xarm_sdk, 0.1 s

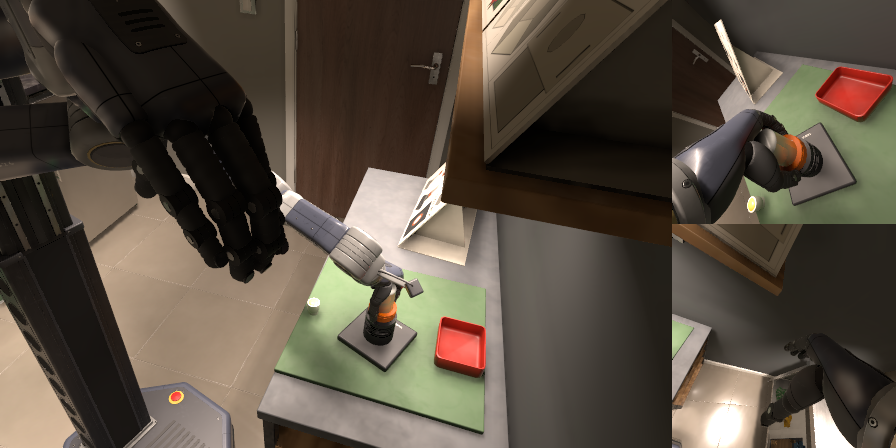R 547 -104 1421, 0 0 -100, 100 0 0, 96, tips 15 -12 123, 21 106 124, 4 106 125, -13 107 122, -28 104 102. L 528 334 935, 0 -1 -100, -6 -100 1, 53, tips 15 -11 124, 21 -80 125, 4 -79 125, -12 -74 122, -28 -76 109. Base. Camera 746 -267 1592, -40 70 -59, 84 53 6
right.set_servo_cartesian([546.9, -103.9, 1421.0, -179.9, 0.2, 90.0])
right.set_gripper_position(850)
right.move_thumb(14.9, -12.0, 123.1)
right.move_index(21.1, 105.6, 124.2)
right.move_middle(3.9, 106.3, 125.3)
right.move_ring(-12.6, 106.7, 121.6)
right.move_little(-28.1, 104.4, 102.2)
left.set_servo_cartesian([528.2, 333.6, 934.7, 179.5, 0.0, -3.6])
left.set_gripper_position(471)
left.move_thumb(15.3, -11.3, 124.3)
left.move_index(21.4, -79.7, 125.2)
left.move_middle(4.2, -79.2, 125.1)
left.move_ring(-12.4, -73.9, 121.8)
left.move_little(-27.7, -75.6, 109.1)
base.move(0.0, 0.0, 0.0)

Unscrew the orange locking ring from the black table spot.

right.set_servo_cartesian([546.9, -103.8, 1421.2, -179.9, 0.1, 90.0])
left.set_servo_cartesian([528.7, 332.5, 934.7, 179.7, 0.5, 23.4])
left.set_gripper_position(341)
left.move_thumb(16.8, -21.0, 123.5)
left.move_index(20.8, -72.9, 124.5)
left.move_middle(3.7, -75.5, 125.0)
left.move_ring(-12.4, -73.7, 121.8)
left.move_little(-27.6, -75.4, 109.1)
base.move(0.1, -0.1, 0.0)
